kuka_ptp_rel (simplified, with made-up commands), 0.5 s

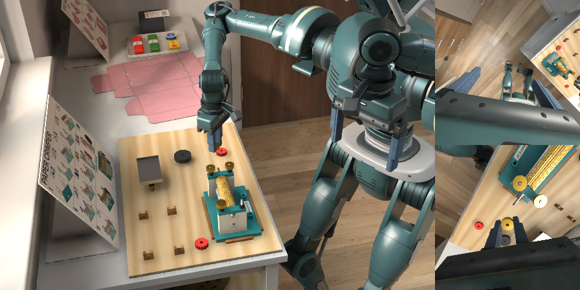R joints 54 86 -69 133 -103 81 -62, 300 -333 149, 0 -1 -100, 94 34 0, 24. L joints 138 44 -107 96 -55 104 -129, 405 217 478, 0 0 -100, 0 -100 0, 110. Torso joints 414. Base. Camera 1103 657 1065, -51 -63 -58, -75 66 -4

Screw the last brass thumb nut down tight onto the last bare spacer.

R: PTP_REL {A1 10.43, A2 -26.94, A3 -5.06, A4 -6.33, A5 -1.73, A6 11.66, A7 -22.32}
R: GRIP(13.4)
L: PTP_REL {A1 0.00, A2 -0.01, A3 0.00, A4 -0.06, A5 0.00, A6 0.03, A7 -0.04}
